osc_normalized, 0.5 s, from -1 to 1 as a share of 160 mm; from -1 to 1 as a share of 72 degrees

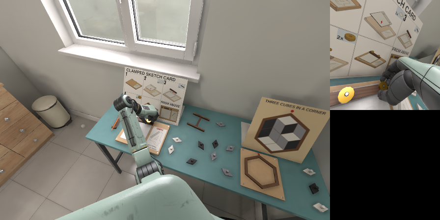R 167 614 800, 0 0 -100, 99 14 0, 23, tips 20 34 149, 32 76 150, 8 76 149, -13 51 68. Base. Head 68 48. Camera 59 75 1500, 25 62 -74, 93 -37 0

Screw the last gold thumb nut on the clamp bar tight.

[0.001, 0.005, -0.004, 0.008, 0.003, 0.610, 0.42, -0.004, -0.042, -0.004, 0.000, 0.032, 0.000, 0.000, 0.030, -0.001, 0.000, 0.000, 0.000, 0.001, 0.000, -0.001, 0.000, 0.000]
